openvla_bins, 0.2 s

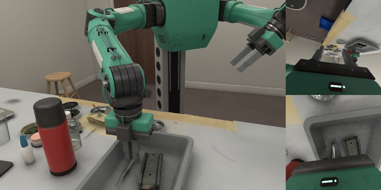R -26 159 548, 6 92 39, 95 7 -31, 9. L 299 -97 664, -65 67 36, -11 39 -91, 64. Camera 1122, -6 -92 -38

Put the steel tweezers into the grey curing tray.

128 127 127 128 128 128 55 128 128 128 128 128 128 148
